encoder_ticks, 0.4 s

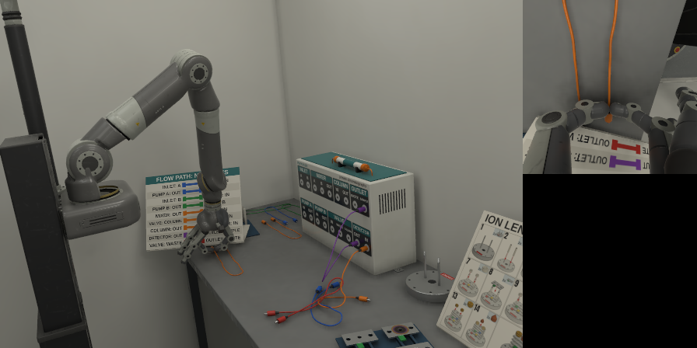R joints 3 51 20 126 -43 9 -128, 420 163 13, -6 18 -98, -100 5 7, 0, tips 0 -13 158, 30 113 166, 0 9 160, -30 113 166. Torso joints 960. Base. Camera 2 -1414 689, 36 90 -25, 91 -40 -11
2081,2631,2280,3483,1559,2151,593,0,0,-13,158,30,113,166,0,9,160,-30,113,166,960,0,0,2048

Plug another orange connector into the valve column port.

2145,2540,2302,3504,1592,2188,625,0,0,-11,156,30,104,172,0,4,158,-30,104,172,960,0,0,2048
